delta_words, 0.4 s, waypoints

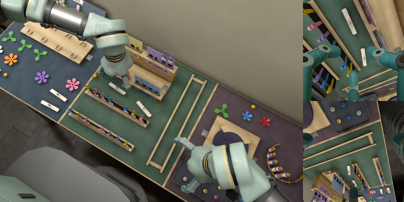R 140 698 82, -11 98 14, -99 -9 -14, 135, tips 0 -76 146, 65 37 147, -65 38 146. L -83 737 364, 0 100 1, 50 -1 87, 47, tips 0 32 146, 27 -15 146, -28 -16 146. Base. Camera 897, 3 93 36, 100 -3 0

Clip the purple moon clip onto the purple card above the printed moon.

R left 1 open 1t500500500i500500500m500500500 L left 77 down 52 near 42 tipaway 0 open 1t500501500i501499500m500500500 B500500500
